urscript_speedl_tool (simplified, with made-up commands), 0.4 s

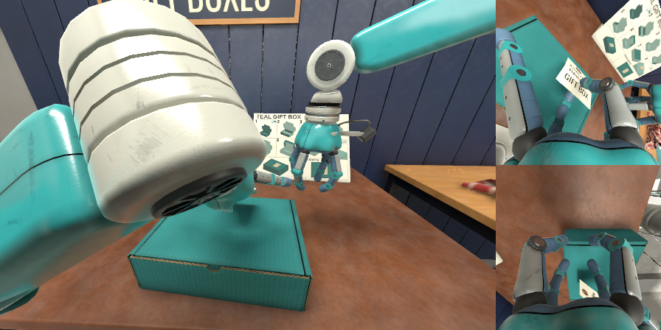R 136 167 322, -1 100 2, -79 1 -61, 45, tips 0 -29 123, 29 0 123, 0 30 123, -29 0 123. L -29 136 254, 3 58 82, 1 -82 58, 13, tips 0 12 123, 95 0 110, 0 -14 123, -94 0 111. Base. Head 0 22. Camera 330, 0 37 93, 100 0 0

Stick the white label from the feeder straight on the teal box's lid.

right: speedl(in_tool([0.000, 0.000, 0.000, 0.00, 0.00, 0.00]), a=5)
right: rq_move(163)
right: set_thumb([0.000, 0.000, 0.000])
right: set_index([0.000, 0.000, 0.000])
right: set_middle([0.000, 0.000, 0.000])
right: set_ring([0.000, 0.000, 0.000])
left: speedl(in_tool([0.001, -0.007, 0.004, 0.00, 0.00, 0.00]), a=5)
left: rq_move(229)
left: set_thumb([0.000, 0.000, 0.000])
left: set_index([0.000, 0.000, 0.000])
left: set_middle([0.000, 0.000, 0.000])
left: set_ring([0.000, 0.000, 0.000])
set_base([0.000, 0.000, 0.000])
set_head([0.00, 0.00])
